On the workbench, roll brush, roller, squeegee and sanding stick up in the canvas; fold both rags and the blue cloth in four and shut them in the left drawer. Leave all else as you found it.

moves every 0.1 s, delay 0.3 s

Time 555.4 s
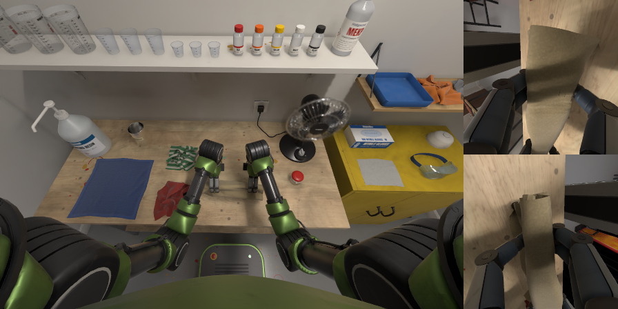C558 R525697324498583444497444417008t500480644i512506646m488506646e552657260 L483695323499583444502556583026t500541645i512498646m488498645e453657260 E500558

R500499478 L500499478
R500499479 L500499478
R500500479 L499499478
R500500479 L499500478
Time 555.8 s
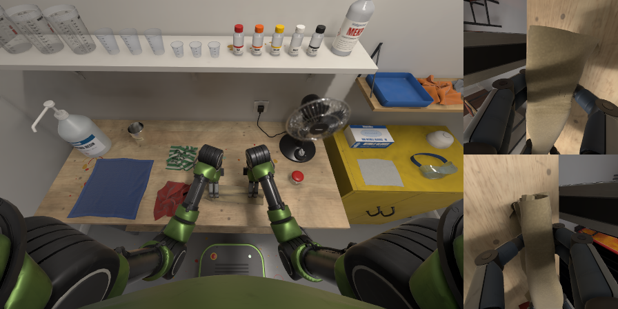C558 R525697318498583444497444417008t500480644i512506646m488506646e554658255 L483695316499583444502556583026t500541645i512498646m488498645e451657255 E500558

R500499479 L499500478m500506498
R500499479 L500499478
R500499478 L500499477
R500500478 L500499478i500507497
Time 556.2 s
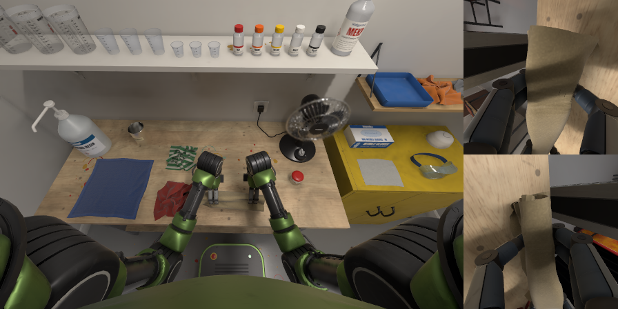C558 R525697311498583444497444417008t500480644i512506646m488506646e556658249 L483695309499583444502556583026t500541645i512498646m488498645e449658249 E500558

R500499479 L499499478
R500499479 L499499478
R500499479 L500499478
R500500479 L500500478
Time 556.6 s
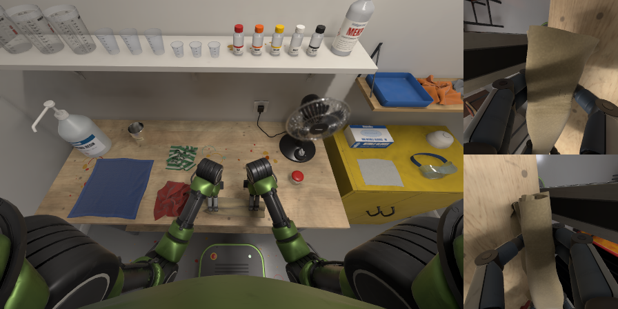C558 R525697304498583444497444417008t500480644i512506646m488506646e558658243 L483695302499583444502556583026t500541645i512498646m488498646e446658243 E500558

R500500479 L500500478
R500500478 L499500477
R500500478 L500500478
R500500479 L500500478
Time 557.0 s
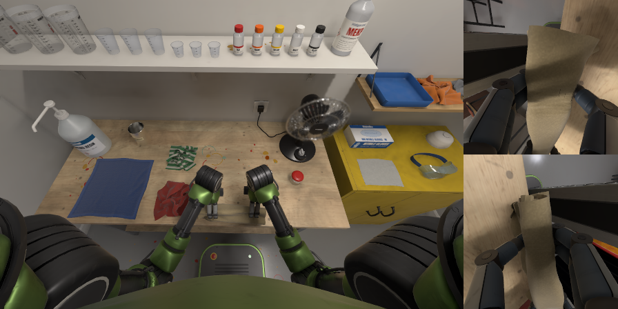C558 R525697296498583444497444417008t500480644i512506646m488506646e561658237 L483695294499583444502556583026t500541645i512498646m488498646e443658238 E500558

R500500479 L500500478
R500501479 L499500478
R500501479 L499501478
R500502479 L500502478
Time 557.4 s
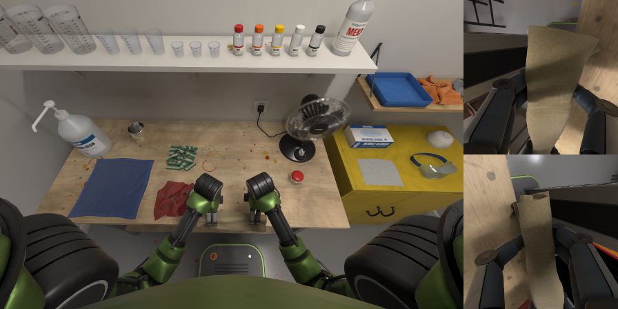C558 R525697289498583444497444417008t500480644i512506646m488506646e565657231 L483696287499583444502556583026t500541645i512498646m488498646e439657232 E500558

R500504480 L500504478
R500507482 L500507480
R500511484 L499511483
R500515489 L499515489
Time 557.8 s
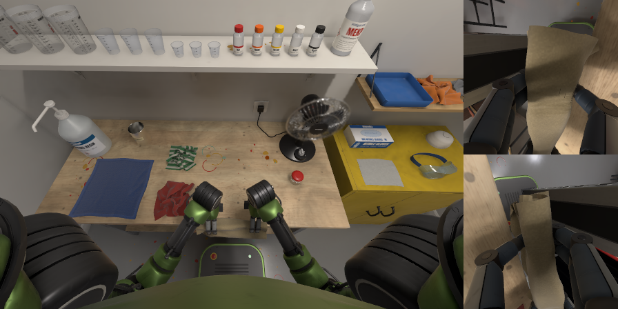C558 R525698283498583444497444417008t500480644i512506646m488506646e569655226 L483696281499583444502556583026t500541645i512498646m488499646e435656227 E500558

R500517495 L500517494
R500517503 L500517502
R500515508 L500515508
R500511513 L500510514
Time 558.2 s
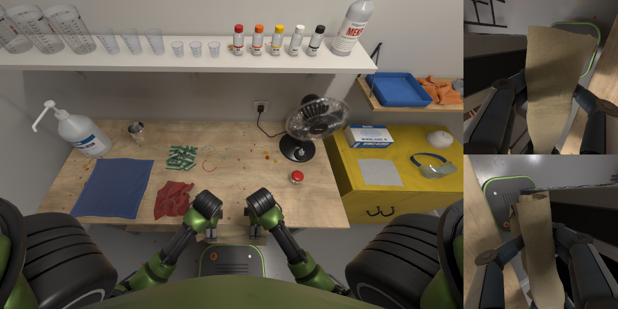C558 R525702277498583444497444417008t500480644i512506646m488506646e573654222 L483701275499583444502556583026t500541645i512498646m488499646e430654224 E500558

R500506517 L500505518
R500502520 L500502520
R500500520 L500500520
R500499518 L500499518
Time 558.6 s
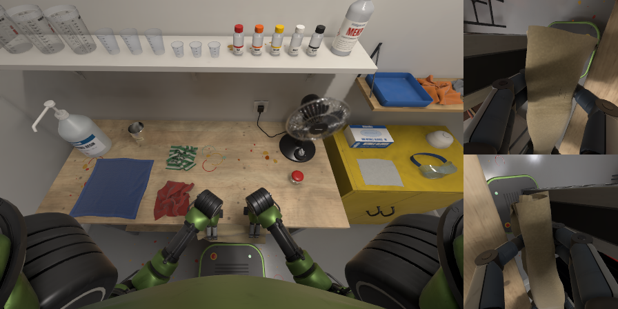C558 R525707280498583444497444417008t500480644i512506646m488506646e572654223 L483706278499583444502556583026t500541645i512498646m488499646e432655225 E500558

R500498515 L500498516
R501498512 L500498512
R500498509 L500499508
L501499504
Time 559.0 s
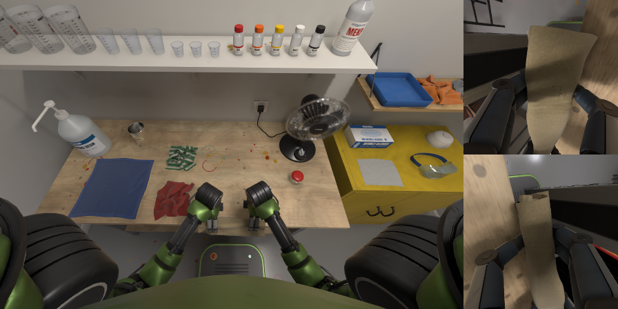C558 R525708287498583444497444417008t500480644i512506646m488506646e567656227 L483706284499583444502556583026t500541645i512498646m488499646e436656228 E500558

hold
L500499500
hold
hold
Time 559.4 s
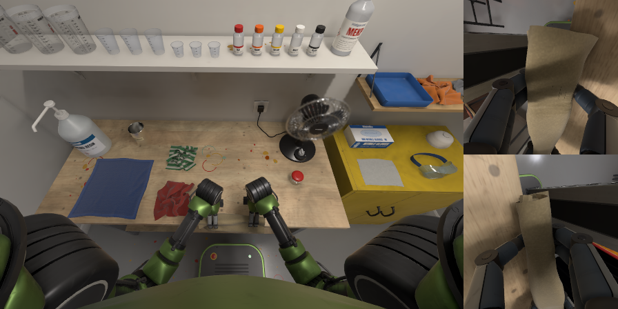C558 R525707290498583444497444417008t500480644i512506646m488506646e565657230 L483706287499583444502556583026t500541645i512498646m488499646e438657231 E500558

hold
R500500504 L500499504
R500500509 L500499509
R500500516 L500500516
R500499521 L501500521
R501499524 L501500524
R501500525 L501500524
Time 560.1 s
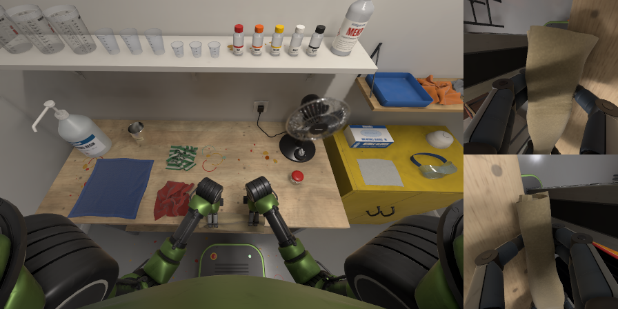C558 R525707292498583444497444417008t500480644i512506646m488506646e565657231 L483706289499583444502556583026t500541645i512498646m488499646e439657232 E500558

R500501524 L500500524
R500501524 L500501524
R500501524 L500501524
R500502524 L500502524
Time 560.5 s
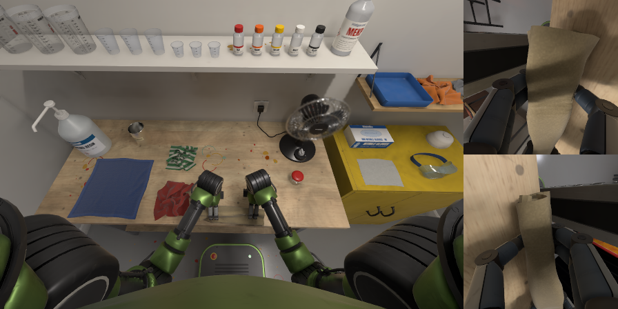C558 R525708299498583444497444417008t500480644i512506646m488506646e561658237 L483706297499583444502556583026t500541645i512498646m488499646e443658238 E500558

R500502524 L500501524
R500502524 L501501524
R500501524 L501501524
R500500524 L501501524
